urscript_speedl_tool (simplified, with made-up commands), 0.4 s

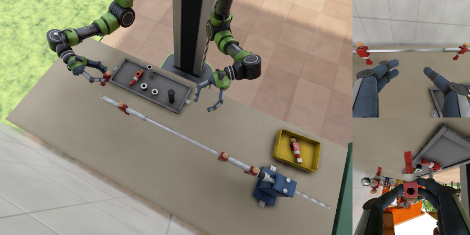R -341 758 490, 82 54 -17, 7 21 97, 21, tips 0 -21 145, 12 18 146, -12 17 147. L 109 710 326, -58 34 -74, -79 0 62, 51, tips 0 35 145, 12 -34 147, -12 -34 147. Base. Camera 889, -1 94 35, 100 1 0

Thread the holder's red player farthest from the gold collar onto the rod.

right: speedl(in_tool([0.050, -0.147, -0.014, 0.52, -0.86, 0.53]), a=5)
right: rq_move(242)
right: set_thumb([0.000, 0.000, 0.000])
right: set_index([0.000, 0.000, 0.000])
right: set_middle([0.000, 0.000, 0.000])
left: speedl(in_tool([0.000, 0.000, 0.000, 0.00, 0.00, 0.00]), a=5)
left: rq_move(150)
left: set_thumb([0.000, 0.000, 0.000])
left: set_index([0.000, 0.000, 0.000])
left: set_middle([0.000, 0.000, 0.000])
set_base([0.000, 0.000, 0.000])
